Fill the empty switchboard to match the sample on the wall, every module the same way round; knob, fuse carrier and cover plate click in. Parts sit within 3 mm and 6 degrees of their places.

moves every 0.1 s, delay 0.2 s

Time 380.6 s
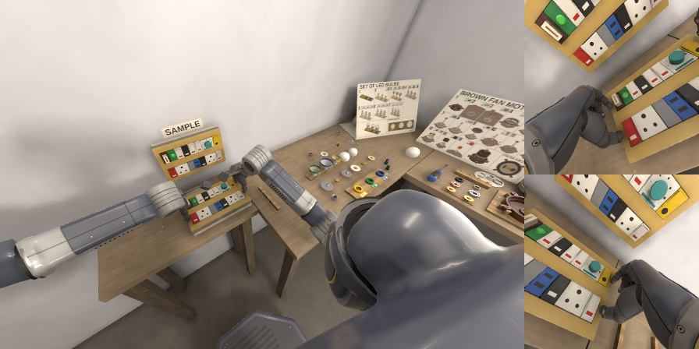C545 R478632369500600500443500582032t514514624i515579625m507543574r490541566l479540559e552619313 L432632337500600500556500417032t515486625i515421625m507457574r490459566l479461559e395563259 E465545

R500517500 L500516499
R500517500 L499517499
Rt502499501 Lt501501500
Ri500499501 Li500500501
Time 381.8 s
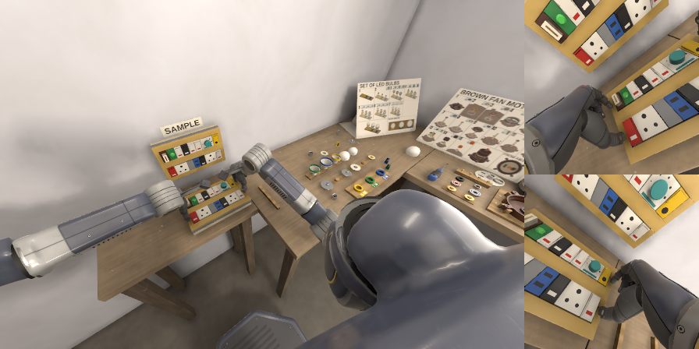C545 R479631370500600500443500582037t516511625i515581626m507543574r490541566l479540559e552619314 L432631337500600500556500417037t516489625i515418626m507457574r490459566l479461559e394562258 E465545

R509505503t498503499i500499500 L492505492
R503511500 L497512496
R499509499i500499500 L501510500
R497504497 L504504502
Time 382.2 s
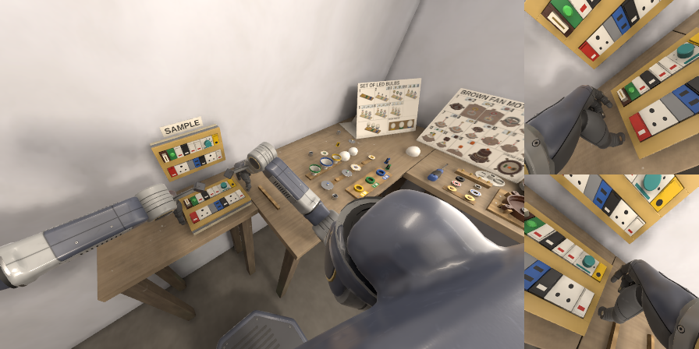C545 R482632372500600500443500582037t516511624i515583625m507543574r490541566l479540559e554619313 L429632334500600500556500417037t515489625i515418626m507457574r490459566l479461559e392561255 E465545

R495501496 L505501502
R495499496 L505499502
R497498497
R498498497 L502498500t501497500i500504500
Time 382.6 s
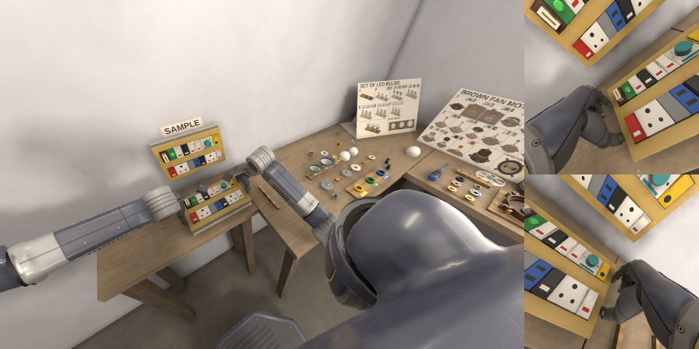C545 R481634371500600500444500583036t514512624i515582625m507543574r490541566l479540559e553620311 L430634335500600500557500417036t515489625i515418626m507457574r490459566l479461559e393563256 E465545

Rt502500500 Lt502492499i501509499m500500497r500500498l500500498
Lt502487499i502513499r500500497
Rt503500500 Lt502490499i501509499m500500497l501500497
L501499499t502496500i501502500m500500497r499500497
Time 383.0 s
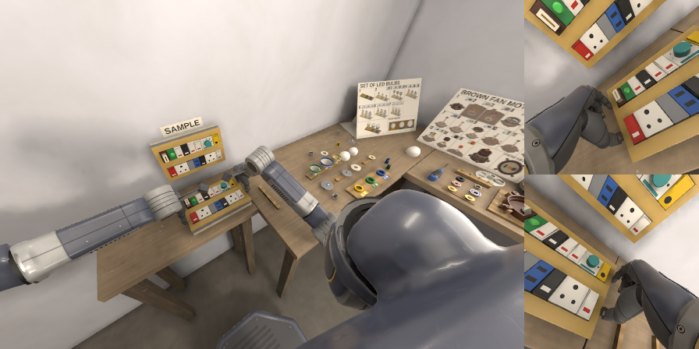C545 R481634371500600500444500583036t513512624i514582625m507543574r490541566l479540559e553620311 L430634336500600500557500418034t513487625i514420625m507456574r490459565l479461559e393563257 E465545

R500498498t503495500i501505500 L500499498t502501500i501499500m500500497l501500498
R505497502t504485500i502515500 L495498495t501507501i500493501m500500499r500500499l500500499
R510494506t504477499i502522499e505494501 L490494491t501517501i500484501m500500503r500500502l500500502e493494491
R512481507t501483499i500515499e506489508 L489482491t500523500i499478500m500500505r500501503l500500504e492486489
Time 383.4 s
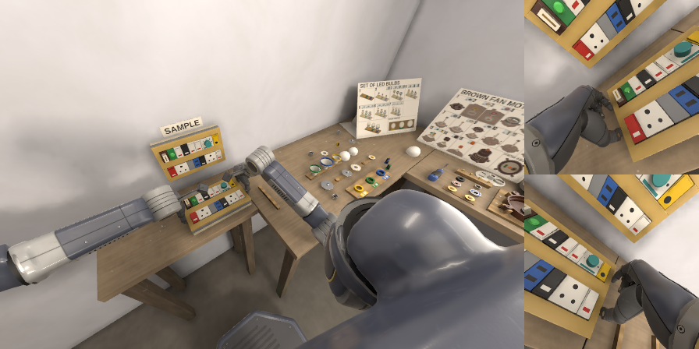C545 R481634371500600500443500583038t514510624i515584625m507543574r490541566l479540559e553620311 L430634335500600500556500417025t514481624i515425625m507456569r490459562l479461556e393563256 E465545

R511468504t498494500i499504500e504486515 L491469491t500519499i500482499r500501503e492482489
R514464496t498502501e506487514 L497464485t500511499i500490499r500500502e492481488
R519465488 L504465478r500500502e493479487
R525471479 L511472470
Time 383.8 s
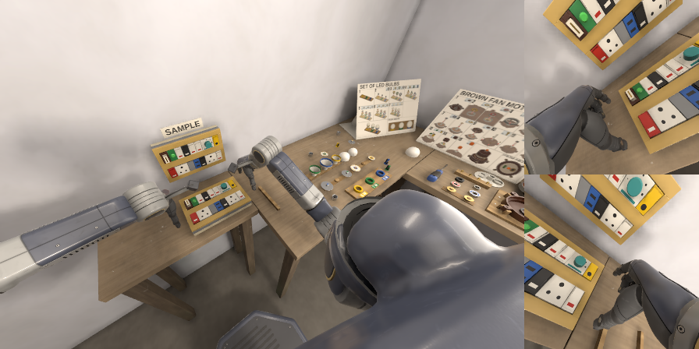C545 R486627374500600500443500583067t517491624i516602625m507543574r490541566l479540559e555617314 L426627332500600500556500417056t515501625i515404626m507457573r490460564l479461559e389559252 E465545

R528479473i500499500 L516479464r500500501
R528483471 L518483463e497487491
R527485472 L517484466
R523487476 L514487471
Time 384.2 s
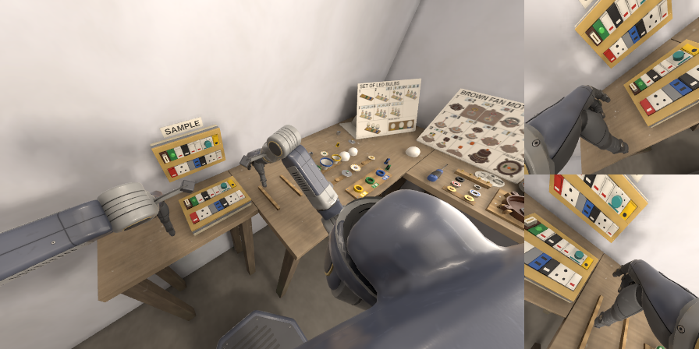C545 R497613364500600501444499583062t515494625i515599626m507543574r490541566l479540559e560615315 L431613318500600500556500417062t515506624i515400625m507456574r490460566l479461560e386551246 E465545

R518489481 L511490477
R512493487 L508493484
R508496492 L505495490
R504498495 L503497495
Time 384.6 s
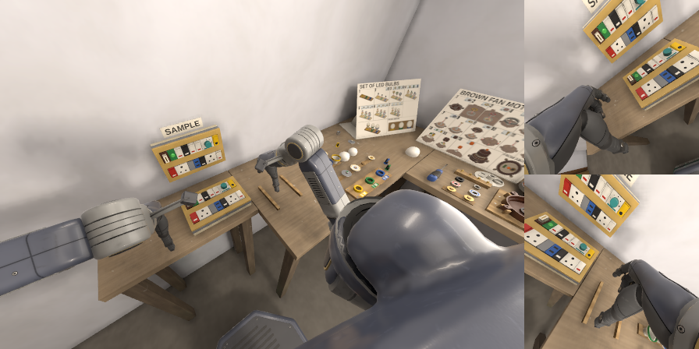C545 R507608355500600501444499583062t515494625i515599625m507543574r490541566l479540559e564617311 L437608307500600500556500417062t515506624i515401625m507456574r490460566l479461560e385547243 E465545

hold
hold
L500500499
hold
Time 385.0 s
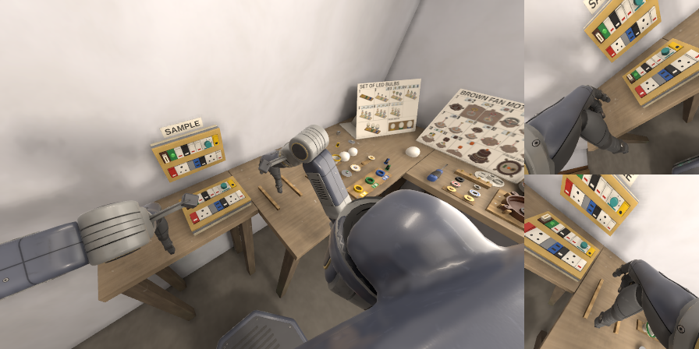C545 R508607353500600500444500583062t515494625i515599625m507543574r490541566l479540559e565617310 L438607305500600500557500418062t515506624i515401625m507456574r490460566l479461560e385546243 E465545

R500499499 L500500498
hold
hold
hold
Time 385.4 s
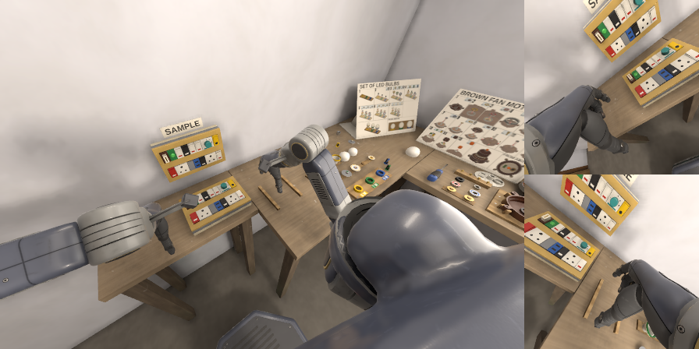C545 R508607353500600500443500583062t515494625i515599625m507543574r490541566l479540559e565617310 L438607305500600500556500417062t515506624i515401625m507456574r490460566l479461560e385546243 E465545

hold
hold
hold
hold
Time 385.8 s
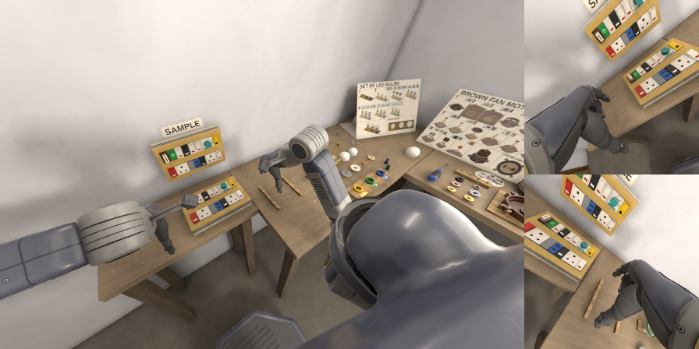C545 R508607353500600500443500583062t515494625i515599625m507543574r490541566l479540559e565617310 L438607305500600500556500417062t515506624i515401625m507456574r490460566l479461560e385546243 E465545

done
